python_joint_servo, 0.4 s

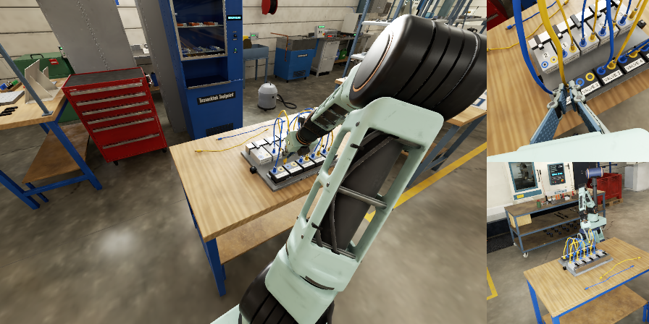R joints 76 25 31 110 13 21 -45, 460 -389 159, 51 -16 -84, -28 -96 1, 9. Torso joints 363. Base. Head -29 40. Camera -6 93 659, 67 -38 -64, -49 -87 0
arm.servo_j([1.318, 0.439, 0.536, 1.926, 0.233, 0.359, -0.794])
arm.gripper.move(0.009)
torso.move(0.363)
base.move(0.000, 0.000, 0.000)
head.move(-0.514, 0.699)

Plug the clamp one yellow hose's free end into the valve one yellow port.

arm.servo_j([1.585, 0.648, 0.799, 1.898, 0.270, 0.342, -1.193])
arm.gripper.move(0.000)
head.move(-0.512, 0.698)
